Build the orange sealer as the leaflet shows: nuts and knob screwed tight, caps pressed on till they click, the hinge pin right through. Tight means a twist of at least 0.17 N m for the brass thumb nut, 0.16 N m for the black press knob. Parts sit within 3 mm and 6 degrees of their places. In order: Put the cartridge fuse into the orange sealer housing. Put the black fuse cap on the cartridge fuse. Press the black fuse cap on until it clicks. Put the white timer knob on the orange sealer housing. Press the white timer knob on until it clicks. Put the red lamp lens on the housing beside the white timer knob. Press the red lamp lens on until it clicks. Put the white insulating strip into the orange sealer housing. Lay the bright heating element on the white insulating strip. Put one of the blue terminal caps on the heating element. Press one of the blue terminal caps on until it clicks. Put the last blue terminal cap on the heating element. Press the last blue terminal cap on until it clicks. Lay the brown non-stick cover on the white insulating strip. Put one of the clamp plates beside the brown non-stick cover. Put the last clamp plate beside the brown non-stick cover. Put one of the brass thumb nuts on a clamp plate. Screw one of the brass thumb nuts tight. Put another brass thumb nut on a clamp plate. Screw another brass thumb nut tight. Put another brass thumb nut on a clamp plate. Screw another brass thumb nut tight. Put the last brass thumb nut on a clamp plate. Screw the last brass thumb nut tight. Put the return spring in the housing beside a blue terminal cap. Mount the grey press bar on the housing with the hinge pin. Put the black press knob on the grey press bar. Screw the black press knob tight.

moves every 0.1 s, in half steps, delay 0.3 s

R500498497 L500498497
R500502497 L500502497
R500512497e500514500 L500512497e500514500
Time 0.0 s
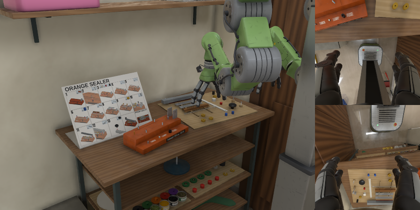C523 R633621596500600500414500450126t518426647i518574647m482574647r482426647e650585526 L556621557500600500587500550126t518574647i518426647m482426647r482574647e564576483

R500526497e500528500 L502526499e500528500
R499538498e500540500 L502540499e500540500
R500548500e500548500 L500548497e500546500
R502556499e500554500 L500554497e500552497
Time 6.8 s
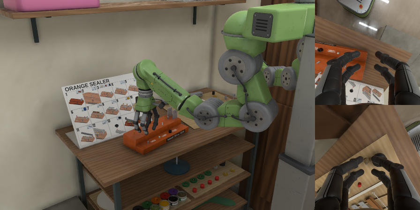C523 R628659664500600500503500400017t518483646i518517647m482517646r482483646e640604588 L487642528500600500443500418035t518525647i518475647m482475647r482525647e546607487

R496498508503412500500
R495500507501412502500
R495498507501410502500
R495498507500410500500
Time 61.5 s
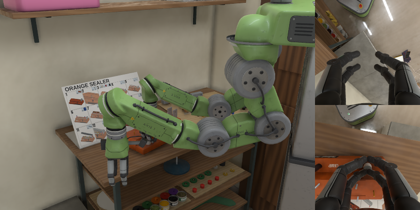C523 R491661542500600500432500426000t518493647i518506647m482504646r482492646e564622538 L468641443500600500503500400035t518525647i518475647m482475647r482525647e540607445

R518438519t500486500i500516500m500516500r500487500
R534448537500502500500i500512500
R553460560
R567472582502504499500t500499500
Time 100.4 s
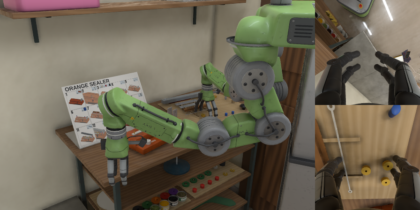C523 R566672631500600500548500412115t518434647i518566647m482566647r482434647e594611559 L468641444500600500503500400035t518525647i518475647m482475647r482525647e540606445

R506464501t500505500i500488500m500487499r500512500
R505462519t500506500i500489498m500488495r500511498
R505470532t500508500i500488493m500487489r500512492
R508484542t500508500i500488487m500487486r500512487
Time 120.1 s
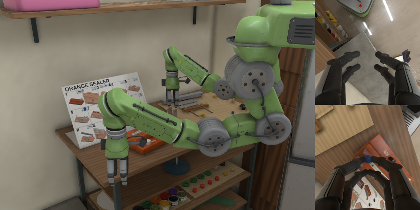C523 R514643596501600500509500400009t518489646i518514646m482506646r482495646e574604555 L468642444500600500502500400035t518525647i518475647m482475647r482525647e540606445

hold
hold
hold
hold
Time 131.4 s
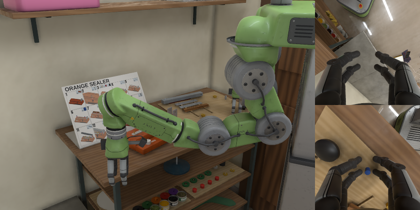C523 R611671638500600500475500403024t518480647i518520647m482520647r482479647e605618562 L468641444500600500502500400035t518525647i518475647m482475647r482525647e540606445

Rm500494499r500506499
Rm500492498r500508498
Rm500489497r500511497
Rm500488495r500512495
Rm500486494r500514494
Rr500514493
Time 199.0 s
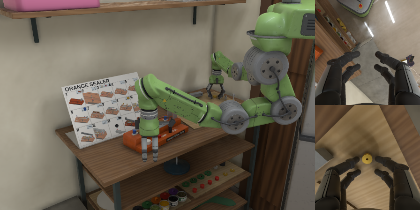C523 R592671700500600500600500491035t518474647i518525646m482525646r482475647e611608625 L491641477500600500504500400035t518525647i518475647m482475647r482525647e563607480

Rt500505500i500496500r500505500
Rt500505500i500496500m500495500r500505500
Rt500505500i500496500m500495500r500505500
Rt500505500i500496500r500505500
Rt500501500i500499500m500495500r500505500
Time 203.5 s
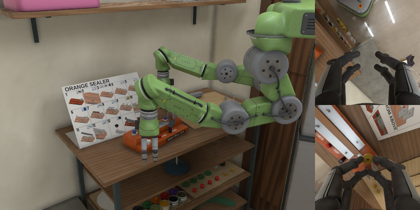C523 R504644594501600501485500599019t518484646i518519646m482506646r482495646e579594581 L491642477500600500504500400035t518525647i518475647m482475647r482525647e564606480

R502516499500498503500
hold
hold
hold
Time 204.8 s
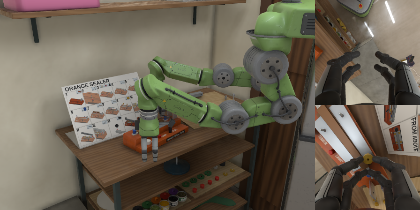C523 R499653588500600500474500597019t518484646i518519646m482506646r482495646e575599578 L491642477500600500504500400035t518525647i518475647m482475647r482525647e564606480

hold
R501500502
R501506502
R501508502
R503506500
R503504500
R503504500
R503504500
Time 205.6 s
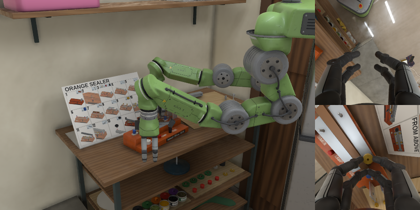C523 R499654588500600500474500597019t518484646i518519646m482506646r482495646e575599578 L491642477500600500504500400035t518525647i518475647m482475647r482525647e564606480

R503504500
R503504500
R503506500
R503506500
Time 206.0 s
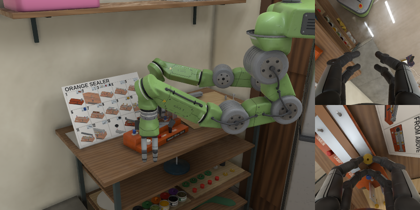C523 R499655588500600500474500597019t518484646i518519646m482506646r482495646e575600578 L491642477500600500504500400035t518525647i518475647m482475647r482525647e564606480

R503504500
hold
hold
R501498494500550500500
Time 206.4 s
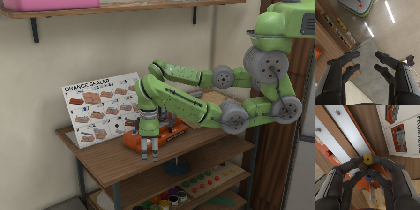C523 R499657588500600500474500597019t518484646i518519646m482506646r482495646e575600578 L491642477500600500504500400035t518525647i518475647m482475647r482525647e564606480

R501496489500598500500
R499496486500622500500
R493496485500624500500
R490496487501626502500
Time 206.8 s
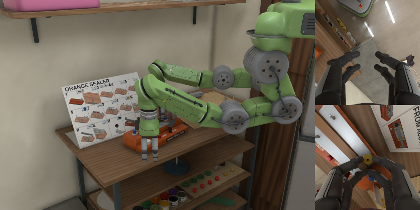C523 R499657587500600500497500600018t518484646i518519646m482506646r482495646e575601578 L491642477500600500504500400035t518525647i518475647m482475647r482525647e564606480

R488496489501624502500
R487496493500624503500
R485496497498624501500
R484496500500624500500
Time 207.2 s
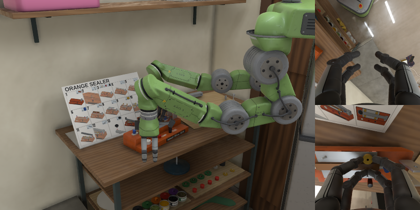C523 R497657584500600500575500566018t518484646i518518646m482506646r482495646e573605576 L491642477500600500504500400035t518525647i518475647m482475647r482525647e564606480

R485496504500626500500
R485496507501624502500
R487496510500624500500
R490496513500624500500
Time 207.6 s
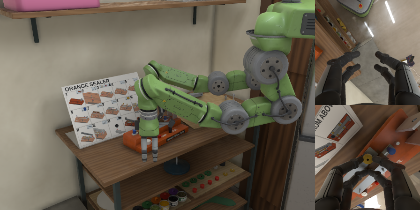C523 R493657583500600500599500483019t518484646i518519646m482506646r482495646e569608576 L491642477500600500504500400035t518525647i518475647m482475647r482525647e564606480

R494498515500624500500
R498498517500624500500
R501496517500624500500
R504496518500624500500
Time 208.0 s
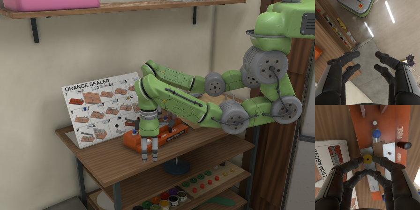C523 R490657585500600500548500412018t518484646i518519646m482506646r482495646e566609577 L491642477500600500504500400035t518525647i518475647m482475647r482525647e564606480

R508498517500624500500
R511496514500624500500
R516496513500624500500
R517498509500624500500
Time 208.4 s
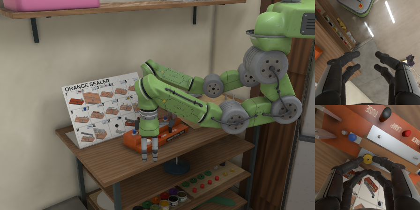C523 R490657589500600500462500407018t518484646i518518646m482506646r482495646e565612579 L491642477500600500504500400035t518525647i518475647m482475647r482525647e564606480

R519498505500624500500
R520496502500624500500
R519496498500624500500
R518498494500624500500
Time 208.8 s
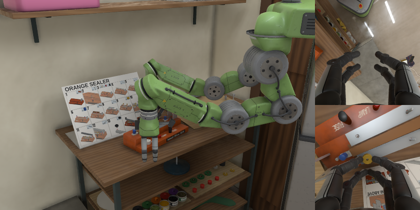C523 R493657592500600500404500471018t518483647i518518646m482506646r482495646e566615580 L491642477500600500504500400035t518525647i518475647m482475647r482525647e564606480

R517498492500616500500i499490497
R511496494500576500500
hold
hold
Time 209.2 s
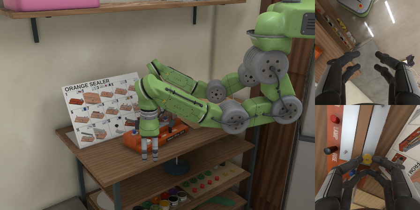C523 R497657591500600500417500556018t518483647i518518646m482506646r482495646e569619580 L491642477500600500504500400035t518525647i518475647m482475647r482525647e564606479

hold
R501496502500496500500t500505498i500495498m500494497r500506497
R500494503500492500500t499500500i500499500m500499500r500501500
R498488501498490501500t500499500i500501500m500501500r500499500
R498482501498482501500t500499500i500502500m500502500r500498500
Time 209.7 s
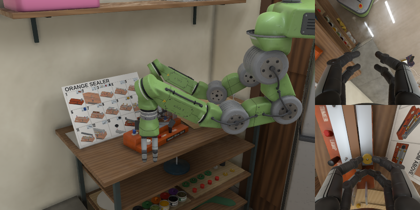C523 R498657590500600500432500573018t518483647i518518646m482506646r482495646e569620579 L491642477500600500504500400035t518525647i518475647m482475647r482525647e564606479

R496484501500444500500t501499500i500503500m500502500
R490492503500404500500t500496500i500505500m500507500r500493500
R487496503500382500500t500498499i500503500m500511500r500488500
R487498503500376500500t500500499i500501501
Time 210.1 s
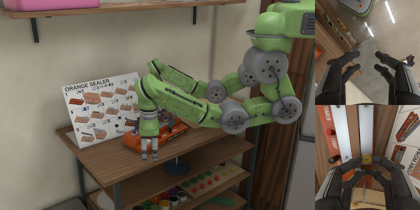C523 R497655590500600500426500568021t518482647i518518646m482508646r482493646e569619580 L491642477500600500504500400035t518525647i518475647m482475647r482525647e564606480

R489498499501376502500t500501500i500498501m500507501r500492501
R489498496501376502500
R491498492500376500500i500498500
R493498491500376500500
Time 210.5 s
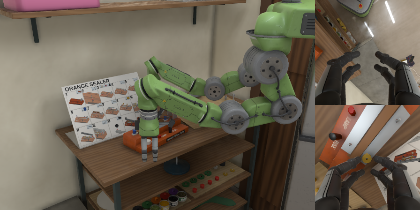C523 R494654591501600500400501497027t518479646i518522646m482517646r482484646e566615580 L491642477500600500504500400035t518525647i518475647m482475647r482525647e564606480

R494498489500376500500
R497498487500376500500
R500498484500376500500
R503498485500376500500
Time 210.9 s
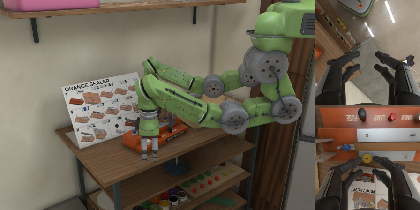C523 R491654589500600500440500420025t518480647i518520647m482520647r482480647e565612579 L491642477500600500504500400035t518525647i518475647m482475647r482525647e564606480

R507498487500376500500
R511498488500376500500
R514498489498376501500
R514498492500378500500
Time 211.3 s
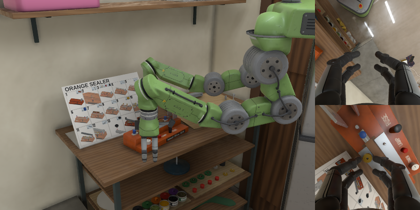C523 R491654586500600500524500403025t518480647i518520647m482520647r482480647e565609578 L491642477500600500504500400035t518525647i518475647m482475647r482525647e564606480

R516500495500378500500
R518500496500376500500
R517498502500376500500
R517498505500376500500
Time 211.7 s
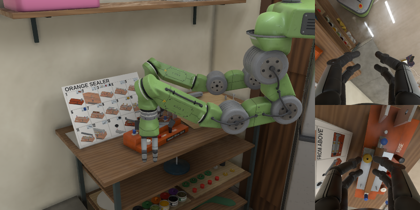C523 R493654584500600500591500457025t518480647i518520647m482520647r482480647e568607577 L491642477500600500504500400035t518525647i518475647m482475647r482525647e564606480

R515498509500376500500
R514500512500376500500
R511498514500376500500
R510498515500376500500
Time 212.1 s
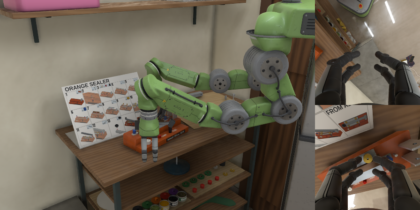C523 R496654584500600500590500544025t518480647i518520647m482520647r482480647e571605577 L491642477500600500504500400035t518525647i518475647m482475647r482525647e564606480

R507500515500376500500
R501502514500384500500
R500502510500426500500
R501500504500472500500
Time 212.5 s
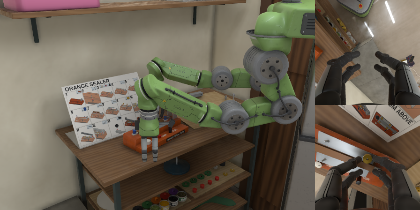C523 R498654587500600500522500597025t518480647i518520647m482520647r482480647e574601577 L491642477500600500504500400035t518525647i518475647m482475647r482525647e564606480

Re503476500
R503498500500500500500e500476500 Le497502500
Re500482500 Le497504500
hold
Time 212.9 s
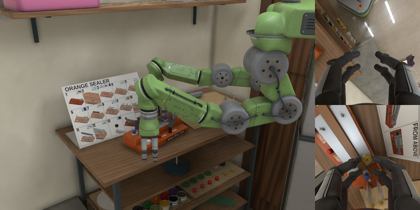C523 R497654589500600500468500595025t518480647i518520647m482520647r482480647e574598578 L491642477500600500504500400035t518525647i518475647m482475647r482525647e564606480

hold
R503500500500504500500t500503500i500496500m500497500r500503500
R504500499500508500500t500505500i500494500m500495500r500506500
R503502498500510500500t500505500m500495500
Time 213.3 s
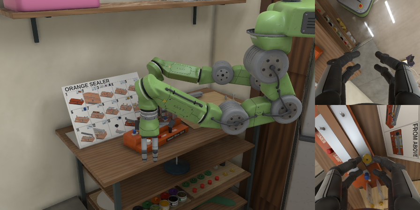C523 R498654589500600500467500595025t518480647i518520647m482520647r482480647e574595578 L491642477500600500504500400035t518525647i518475647m482475647r482525647e563607480

R502504499500510500500t500503499i500495498m500496498r500504498
R502506499500510500500t500506498i500490497m500490497r500509497
R503508498500516500500i500491497r500508497
R505506493500554500500
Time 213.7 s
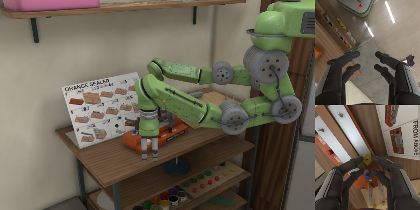C523 R498655588500600500472500596016t518484647i518516647m482516647r482484647e574596578 L491642477500600500504500400035t518525647i518475647m482475647r482525647e563607480

R504506489500596500500t500505498i500491497m500496499r500504499
R502506486500620500500t501506498i500490496m500497498r500504498
R498506484500624500500
R494506487499624498500t501503499i500492497m500499499r500502499
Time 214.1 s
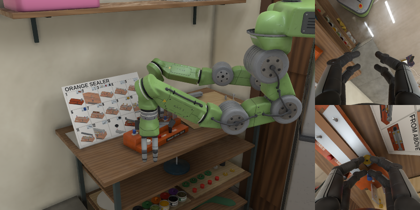C523 R498655588500600500490500600011t518487646i518513646m482507644r482492644e574597578 L491642477500600500504500400035t518525647i518475647m482475647r482525647e563607480

R491506489499624498500i500492497r500500501
R490506490499624498500t500501500i500493498m500500501r500499501
R488506494500626500500
R488506497500624500500i500493498m500501501
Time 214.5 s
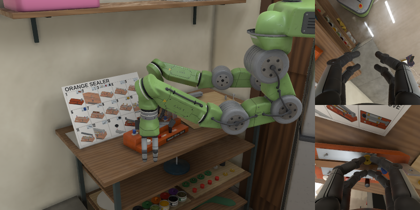C523 R497655585500600500569500572009t518489645i518514646m482507643r482493643e573602577 L492641477500600500504500400035t518525647i518475647m482475647r482525647e563607480

R487508500500624500500t500499500i500495498m500502500r500499500
R487508503498624501500t500499501i500496499m500503501r500498501
R488506507498624501500t500498501i500496499m500503501r500497501
R490506510498624501500t500499501i500495499m500501500r500499500
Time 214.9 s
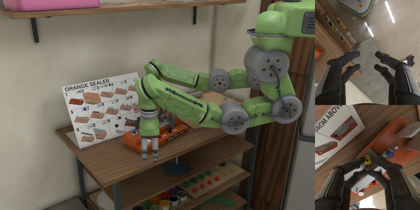C523 R494655584500600501600500491009t518489645i518514646m482507645r482492645e570605576 L491642477500600500504500400035t518525647i518475647m482475647r482525647e563607480

R492506512498624501500i500494499m500499500
R496506514498624501500i500495499m500499500
R497506515498624501500
R501508517500624500500m500501500r500499500
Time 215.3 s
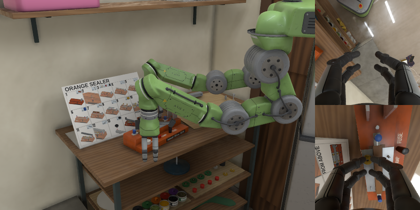C523 R492655586500600501556500417009t519490645i518514646m482510645r482490645e567607577 L492641477500600500504500400035t518525647i518475647m482475647r482525647e563607480

R505508516500624500500t500499501i500497500r500498501
R510508515501624502500i500498500m500502501
R513508513501624502500i500497499m500501500r500499500
R516508510500626500500
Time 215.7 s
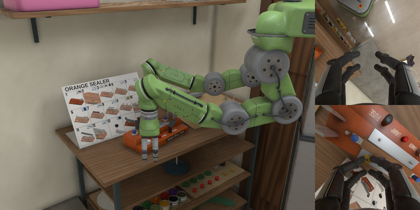C523 R491655588500600500472500404009t519488645i518513646m482509645r482491645e565609579 L492641477500600500504500400035t518525647i518475647m482475647r482525647e563607479

R517508509500626500500i500499500
R519508505500624500500r500499501
R520508499500624500500t500501500i500497499m500499500r500501500
R519508495500626500500t500502500i500496499m500498500r500502500
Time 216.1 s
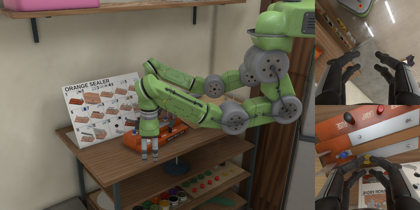C523 R493655590500600500408500461009t519488646i518512646m482511645r482489645e566613580 L491642477500600500504500400035t518525647i518475647m482475647r482525647e563607480

R518508494502616499500
R511508494502576499500t500501500i500497499m500499500r500501500
Ri500498499m500501500r500499500
R504508499t500499500i500499500m500502501r500498501
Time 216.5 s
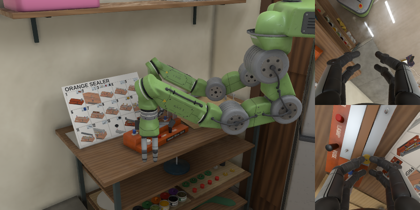C523 R496655591500600499412500547008t519488646i518512646m482510645r482489645e568617580 L491642477500600500504500400035t518525647i518475647m482475647r482525647e563607480

Rm500503501
R503508500502492499500r500498500
R500498503502454499500i500501500m500502500r500498500
R497490505502412499500t500498501i500503501m500503501r500497501
